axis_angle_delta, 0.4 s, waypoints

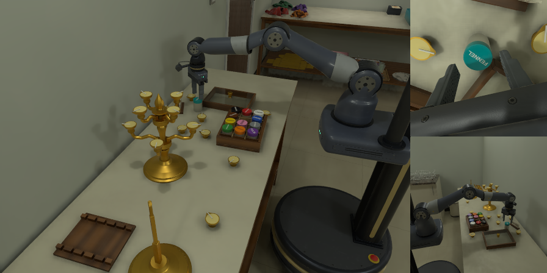R 734 -22 88, 0 1 -100, 71 -71 -1, 58. Base. Camera 321 1194 729, 24 -79 -57, -96 -30 0

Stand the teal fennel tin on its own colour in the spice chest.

position: 0.3 0.3 -2.8; rotation: 0.32 -0.95 0.04 0.4
base: 0.0 0.0 0.0
